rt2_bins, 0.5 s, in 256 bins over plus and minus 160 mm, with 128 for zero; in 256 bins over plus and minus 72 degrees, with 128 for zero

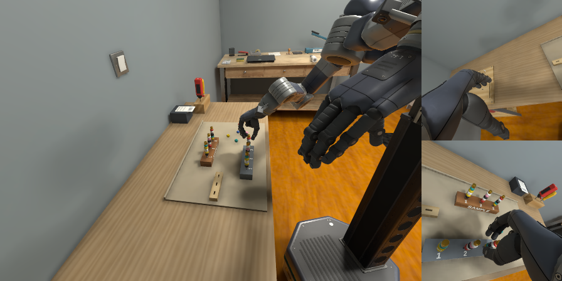R 439 -229 945, 0 0 -100, 65 -76 0, 20, tips 15 29 125, 24 64 125, 7 64 125, -10 40 66, -21 39 59. L 443 230 1207, 0 0 -100, -100 0 0, 96, tips 15 12 123, 21 -106 124, 4 -106 125, -13 -107 122, -28 -104 102. Base. Camera 669 457 1402, -9 -83 -55, -98 15 -8

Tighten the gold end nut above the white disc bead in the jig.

0 132 140 111 128 128 134 200 128 128 128 128 128 128 128 128 128 128 128 128 128 128 128 128 128 128 128 128 128 0 128 128 128 128 128 128 128 128 128 128 128 128 128 128 128 128 128 128
